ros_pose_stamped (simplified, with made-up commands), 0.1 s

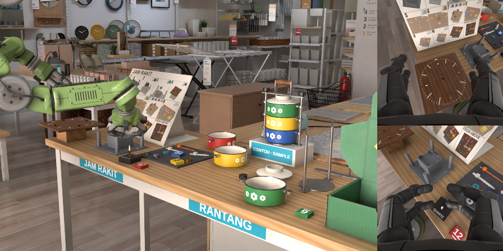R 477 -252 104, 59 47 -66, 61 -79 0, 24, tips 18 -20 131, 18 20 130, -18 20 130, -18 -20 130. L 581 152 208, 61 -46 -64, -60 -80 0, 126, tips 18 74 147, 18 -74 147, -18 -74 147, -18 74 147. Base. Camera -681 -1259 462, 82 53 -22, 55 -84 0
right_pose: {position: {x: 0.4769, y: -0.2516, z: 0.1035}, orientation: {x: -0.861, y: -0.295, z: -0.392, w: 0.137}}
right_gripper: {position: 0.0236}
right_thumb: {thumb_x: 0.0184, thumb_y: -0.0200, thumb_z: 0.1308}
right_index: {index_x: 0.0184, index_y: 0.0196, index_z: 0.1303}
right_middle: {middle_x: -0.0184, middle_y: 0.0196, middle_z: 0.1303}
right_ring: {ring_x: -0.0184, ring_y: -0.0196, ring_z: 0.1303}
left_pose: {position: {x: 0.5806, y: 0.1519, z: 0.2085}, orientation: {x: 0.859, y: -0.288, z: 0.400, w: 0.134}}
left_gripper: {position: 0.1261}
left_thumb: {thumb_x: 0.0184, thumb_y: 0.0740, thumb_z: 0.1466}
left_index: {index_x: 0.0184, index_y: -0.0741, index_z: 0.1465}
left_middle: {middle_x: -0.0184, middle_y: -0.0741, middle_z: 0.1465}
left_ring: {ring_x: -0.0184, ring_y: 0.0740, ring_z: 0.1465}
base: {forward: 0.0000, left: 0.0000, turn_left: 0.000}

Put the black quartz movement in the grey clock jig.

right_pose: {position: {x: 0.4783, y: -0.2527, z: 0.0813}, orientation: {x: -0.861, y: -0.294, z: -0.393, w: 0.137}}
right_gripper: {position: 0.0239}
right_thumb: {thumb_x: 0.0184, thumb_y: -0.0200, thumb_z: 0.1302}
right_index: {index_x: 0.0184, index_y: 0.0205, index_z: 0.1302}
right_middle: {middle_x: -0.0184, middle_y: 0.0205, middle_z: 0.1302}
right_ring: {ring_x: -0.0184, ring_y: -0.0204, ring_z: 0.1302}
left_pose: {position: {x: 0.5810, y: 0.1507, z: 0.2084}, orientation: {x: 0.860, y: -0.288, z: 0.400, w: 0.134}}
